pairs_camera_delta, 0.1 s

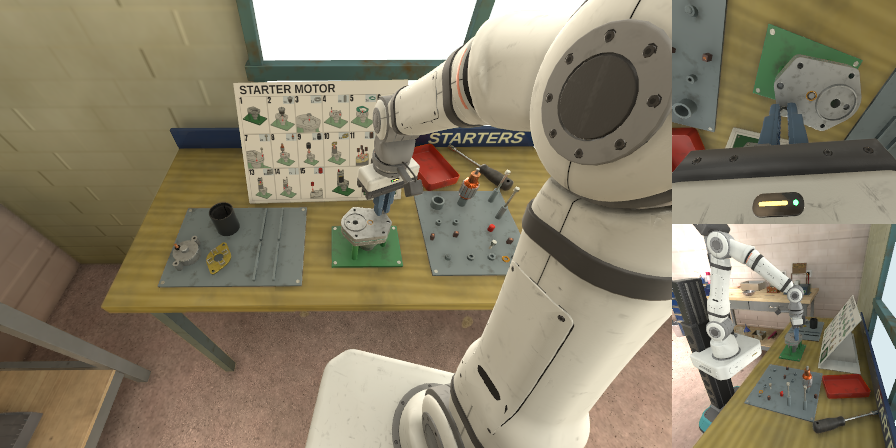R 102 -36 659, 0 61 79, -91 32 -25, 9. Camera 605, 0 -62 -79

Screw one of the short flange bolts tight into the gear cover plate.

position x=-1 y=+0 z=+1 rotation rx=+0.0 ry=-0.2 rz=+0.2 grip=+15
